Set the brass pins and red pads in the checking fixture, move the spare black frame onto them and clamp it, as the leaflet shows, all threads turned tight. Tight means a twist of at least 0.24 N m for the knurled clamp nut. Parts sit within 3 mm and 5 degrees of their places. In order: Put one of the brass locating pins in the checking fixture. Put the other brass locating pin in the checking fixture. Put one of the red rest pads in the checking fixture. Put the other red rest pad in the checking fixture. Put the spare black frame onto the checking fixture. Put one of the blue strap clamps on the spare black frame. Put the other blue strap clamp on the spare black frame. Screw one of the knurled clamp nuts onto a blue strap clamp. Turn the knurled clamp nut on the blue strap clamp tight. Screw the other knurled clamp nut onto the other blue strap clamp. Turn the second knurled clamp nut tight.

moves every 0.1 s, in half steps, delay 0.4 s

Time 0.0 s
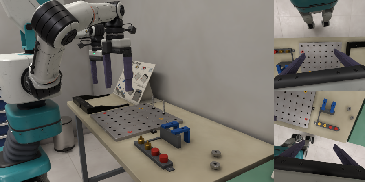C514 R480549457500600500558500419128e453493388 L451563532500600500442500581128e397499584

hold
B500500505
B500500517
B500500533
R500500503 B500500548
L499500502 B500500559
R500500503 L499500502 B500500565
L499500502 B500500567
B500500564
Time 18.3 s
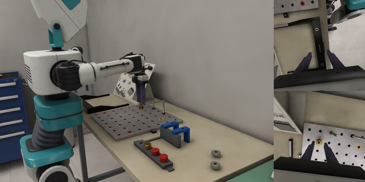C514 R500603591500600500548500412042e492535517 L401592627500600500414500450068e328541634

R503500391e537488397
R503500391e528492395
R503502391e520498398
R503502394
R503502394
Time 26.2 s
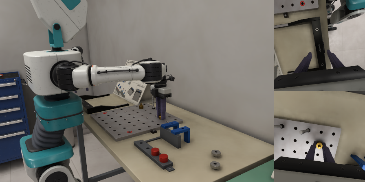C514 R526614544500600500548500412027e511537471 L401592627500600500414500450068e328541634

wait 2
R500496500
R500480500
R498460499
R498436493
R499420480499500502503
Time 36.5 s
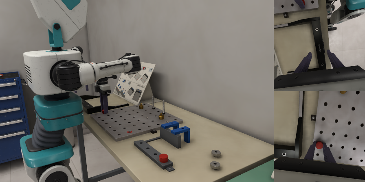C514 R445614578500600500548501412032e491536519 L401592627500600500414500450068e328541634

R500464500
R504438495
R509422487
R520434459500502500500
R534458431500504500500
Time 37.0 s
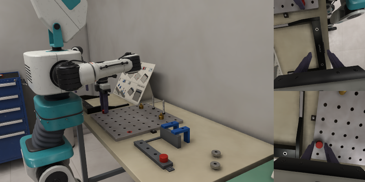C514 R445611578500600500548500412043e491535519 L401592627500600500414500450068e328541634

R545482415499506502500
R546494410497506500500e548488412
R546500408497504500500
R546502408497504500500
R548502406497506500500
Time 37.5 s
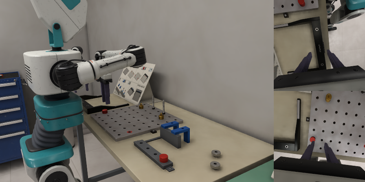C514 R451596567500600501546501411043e497526510 L401592627500600500414500450068e328541634

R548502406497506500500
R546502408
R546502408498504499500
R548502409498506499500e496506383
R549502407497506500500e485506381
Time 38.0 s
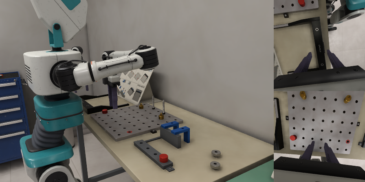C514 R465596541500600501541501409043e508525483 L401592627500600500414500450068e328541634

R548500406497506500500e473510378
R546500408e464518378
R546502408499504502500e450516381
R546502408497506500500
R548500409498506499500
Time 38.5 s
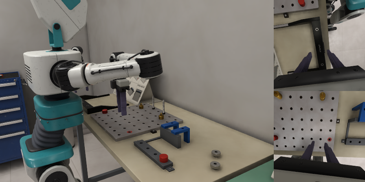C514 R478596516500600501537501407043e509528450 L401592627500600500414500450068e328541634

R548500409498504499500
R548500409497504500500
R549502407497506500500
R549502407498506499500
R546500408498504499500
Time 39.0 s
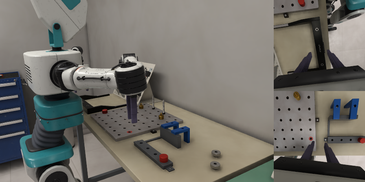C514 R491596491499600501533501406043e493533418 L401592627500600500414500450068e328541634

R548500409498504499500
R546504410498506499500
R543510418498506499500e456514483
R540514426e468516488
R535522435498504499500
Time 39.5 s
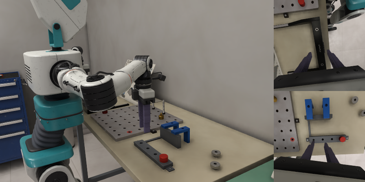C514 R504596465499600501529501404043e472538399 L401592627500600500414500450068e328541634

R531528440
R524526452497502500500
R518518468498502499500
R509508484498502499500
hold
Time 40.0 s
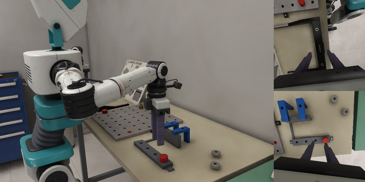C514 R515600444499600501525501403043e460541394 L401592627500600500414500450068e328541634

hold
hold
hold
hold
R500500503
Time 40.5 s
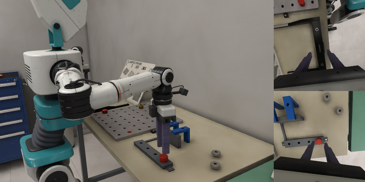C514 R518603438499600500523500403043e458541393 L401592627500600500414500450068e328541634

hold
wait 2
R502512501
R502526501
R502534501
R500538500
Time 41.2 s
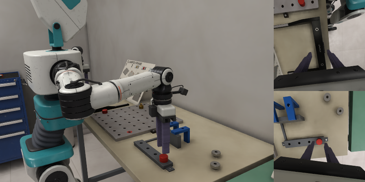C514 R518603439500600500523500403043e458541393 L401592627500600500414500450068e328541634

R500534500
R500526500
R500514500
hold
hold
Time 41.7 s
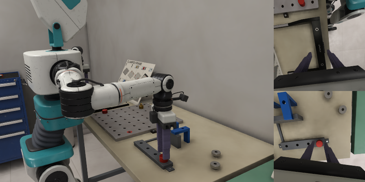C514 R518610439499600500523500403043e459541393 L401592627500600500414500450068e328541634

R500500500500500500460
R500500500500500500460
R500500500500500500460
R500500500500500500460
R500500500500500500490
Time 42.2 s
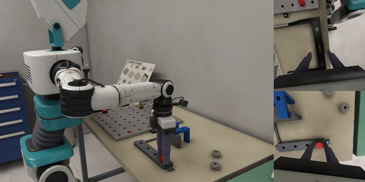C514 R518614439500600500523500403043e459540393 L401592627500600500414500450068e328541634

R500500500500500500490
R500500500500500500490
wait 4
R500480500
R499460504
R490444521500498500500e506504502
R480438541500496500500e510508504
R468458567500492500500
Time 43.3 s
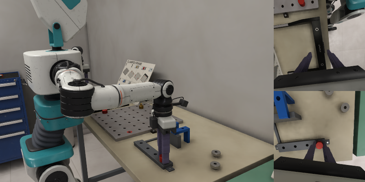C514 R518614439500600500523500403030e459540393 L401592627500600500414500450068e328541634

R458484588500490500500
R451498595499488502500
R451500595502488501500
R453502597502490501500
R451502598502490501500 L500502500
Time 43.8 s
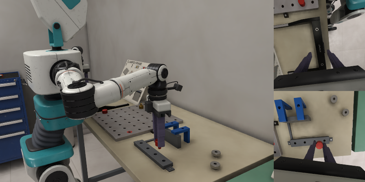C514 R514601448501600500527500404030e461541394 L401592627500600500414500450068e328540634

R451500598502488501500 L500516500
R454502595502488501500 L497532497
R458508588502490501500 L497546495
R460516579502492501500 L500554494
R464524572503492500500e554494572 L498546496
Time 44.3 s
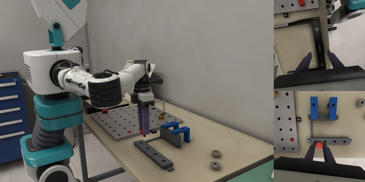C514 R500601474501600499537499407030e478537403 L401592627500600500414500450068e328540634

R467528565503494500500e546496569 L497532497
R476524551502496501500e535502554 L498518499
R482518535502496501500e521502543
R491510519
hold
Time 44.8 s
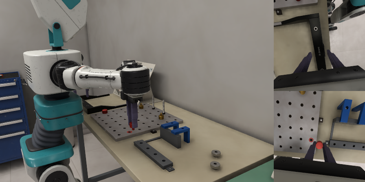C514 R489604497500600499545499411030e498535424 L401604626500600500414500450068e326542633

hold
hold
hold
hold
R501508498
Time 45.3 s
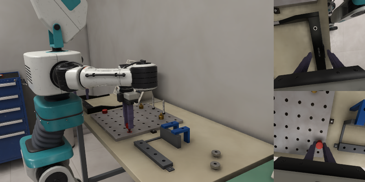C514 R485608506500600500548500412030e503535433 L400606626500600500414500450068e325543633

R501516498
R500518500
R500518500
R500518500
R500516500
hold
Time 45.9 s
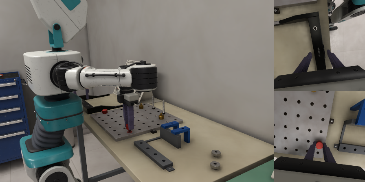C514 R485610506500600500548500412030e503536433 L400606626500600500414500450068e325543632

hold
R500504500500500500514
hold
hold
hold
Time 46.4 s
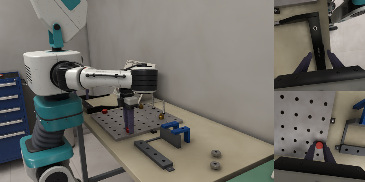C514 R485614506500600500548500412030e504537433 L400606626500600500414500450068e325543632

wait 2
R500496500
R500480500
R501460498
R506436500
R514422496
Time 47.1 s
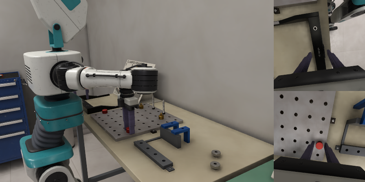C514 R485615506500600500548500412044e504538434 L400606626500600500414500450068e325543632

R545434489
R577456482
R596480478e484492473
R602494478e489498479 L500502500
R605500477e495506490 L500512500
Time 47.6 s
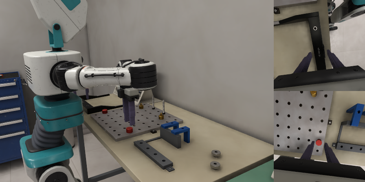C514 R486601505500600500548500412044e502533432 L400606626500600500414500450068e325543632

R603502476e498506496 L500524500
R599502478e503504505 L500534500
R589502480e506502511 L500540500
R568502486e506500511 L502534501
R546502490e503498505 L500526500
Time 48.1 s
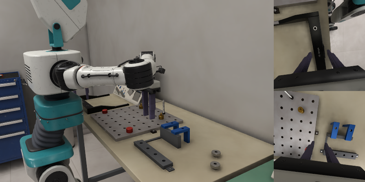C514 R511595500499600500548501412044e499532426 L400607626500600500414500450068e325542632

R522500496 L500514500
R507500498
hold
L500500500502500501460
L500500500502500501460
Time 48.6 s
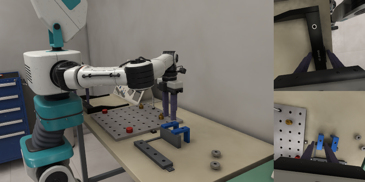C514 R532595495499600500548501412044e500532427 L400616626500600500413500450068e326542633

L500500500500500500460
L500500500500500500460
L500500500500500500490
L500500500500500500490
L500500500500500500490
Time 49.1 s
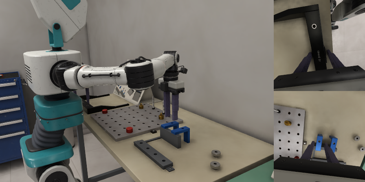C514 R533595495500600500548500412044e500532427 L400617626499600500413500450062e326542633

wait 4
L500492500
L500484500
L500468500
L503448500
L509432502
L510408504
L510410504
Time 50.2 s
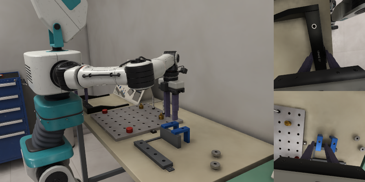C514 R533595495500600500548500412044e500532427 L400616626499600500413499450051e326542633

L510428504
L506458502
hold
L501488498
hold
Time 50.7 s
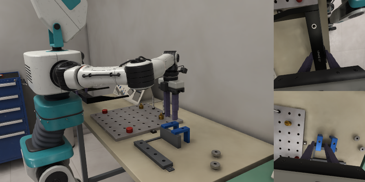C514 R533595495500600500548500412044e500532427 L401599626498600499414498450051e328541634

L501486498502500494500
hold
L503484497502498494500
L505480494504492495500
L509472489504484495500
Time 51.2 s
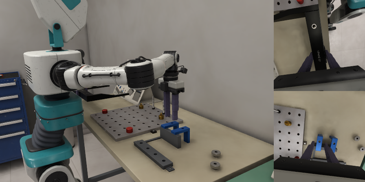C514 R533595495500600500548500412044e500532427 L401597627498600499413498450051e329540635

L513464482504480495500
L517460478501474496500
L519458472501470496500
L525458469503468497500
L529458464503466497500
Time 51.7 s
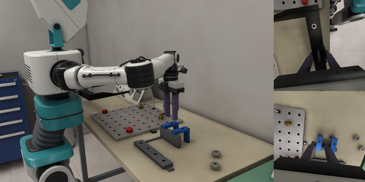C514 R533595495500600500548500412044e500532427 L403595625499600500419500442051e329540635

L531464461503466497500
L534472461503466497500e551462515
L538478459503466497500e555456513
L543482460503466497500e557452510
L546486460503466497500
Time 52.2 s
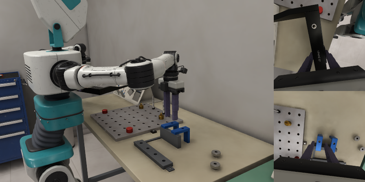C514 R533595495500600500548500412044e500532427 L409587617500600500442500418051e337533639

L548488460503466497500
L552488458503466497500
L557486459503464497500
L563486462503464497500e587458489
L567486463503466500500e588458484
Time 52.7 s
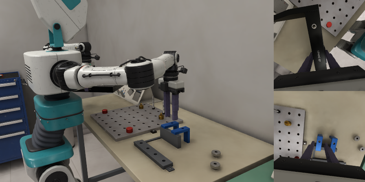C514 R533595495500600500548500412044e500532427 L420585606500600500475500403051e353522643

L570486463503466500500e592464477
L573486465504466498500e587464470
L576486465503466497500e583468466
L577486469504466498500e583476463
L579486471503464500500e581480459
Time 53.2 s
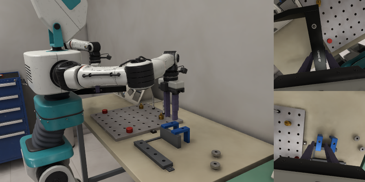C514 R533596495500600500548500412044e500532427 L437585595500600499511499401051e376512642

L580484472501464498500e576482455
L579486473504466498500e573486453
L579486476504466498500e568488450
L578486478503464500500e565492448
L577484479503464500500e562496448
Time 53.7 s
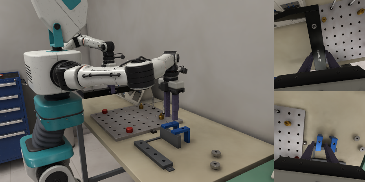C514 R533595495500600500548500412044e500532427 L459585586501600499546499411051e399507634

L572484481503464500500e557498447
L568484483501464498500e552498447
L561486485503466500500e548502449
L556484488503466500500e545502449
L547484488502464501500e539504452
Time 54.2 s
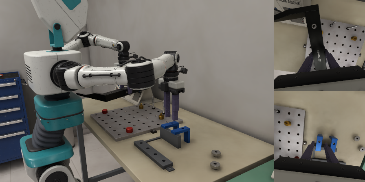C514 R534595495500600500548500412044e500532427 L481586579501600500575499434051e417506622

L540484490502464501500e534504455
L532486491502464501500e528502458
L528484492500464500500e524502463
L522488490500466500500e522504466
L519492490500466503500e522504466
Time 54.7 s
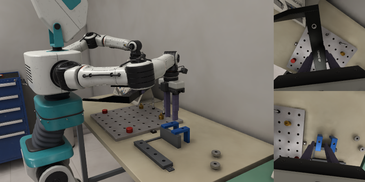C514 R534596495500600500548500412044e500532427 L498586574502600500594499465051e429508609

L515500489500466503500e524508470
L514508493502464501500e520512475
L512516492499466502500e520518475
L514520491497466503500e521522473
L514522491497468503500e522524474
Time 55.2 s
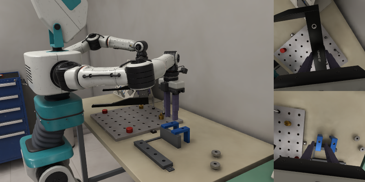C514 R534595495500600500548500412044e500532427 L506587572502600501600498501051e435510601

L514522491499470502500e522524474
L512520492499476502500e520524475
L511518494499484502500e517524478
L507512495499490502500e516520482
L503502497499494502500e512512486
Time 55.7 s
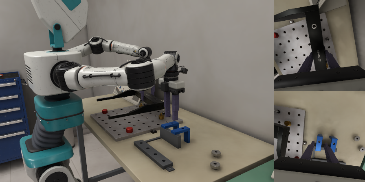C514 R534596495500600500548500412044e500532427 L511596570502600501593498536051e439515595

L498494496e509508489
Re502494501 Le505506491
L496484499496500505500e505500494
Le505500494
L496486499
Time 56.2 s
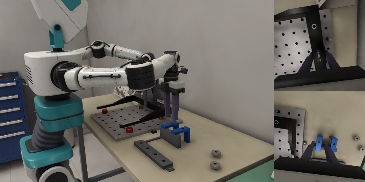C514 R534596495500600500548500412044e500533427 L514603568502600502588497548051e442521591

L496492499499500504500
L494496500498500506500
L494502498
L494504498
L496502499
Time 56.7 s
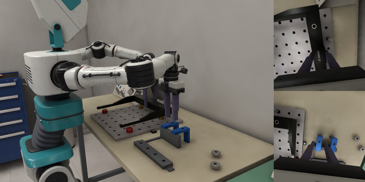C514 R534596495500600500548500412044e500531427 L514603568501600501588499548051e442521590

L496502499
L496498499
hold
hold
hold
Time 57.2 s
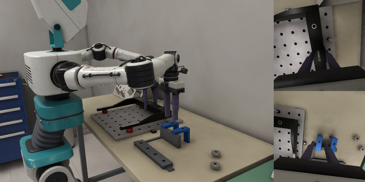C514 R533596495500600500548500412044e500531427 L514608568500600500588500548051e443524590

L498504499500498500518
hold
hold
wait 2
L497502500
R502506501 L497492500
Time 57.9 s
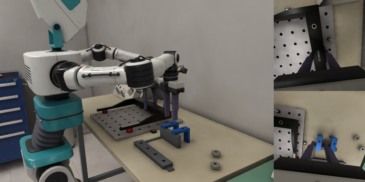C514 R533595495500600500548500412044e500531427 L514608568500600500588500548051e443525590

R505516504 L500476500
R506528505 L500456500
R503538503 L500438500
R502536501 L500436500
R500530500 L498452499
